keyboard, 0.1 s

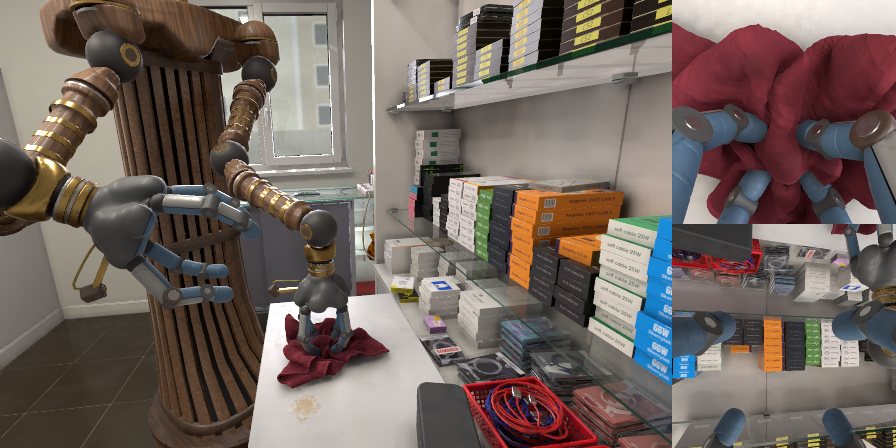R -160 159 488, 82 47 32, 5 -63 78, 109, tips 0 -65 179, 64 0 179, 0 64 179, -64 0 179. L -45 478 743, 0 100 0, -78 0 63, 36, tips 0 26 179, 32 0 179, 0 -29 179, -31 0 179. Camera 1273, -1 24 97, 100 4 0

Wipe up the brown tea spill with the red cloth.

L> x10 thumb 0 -1 0 index -1 0 0 middle 0 1 0 ring 1 0 0
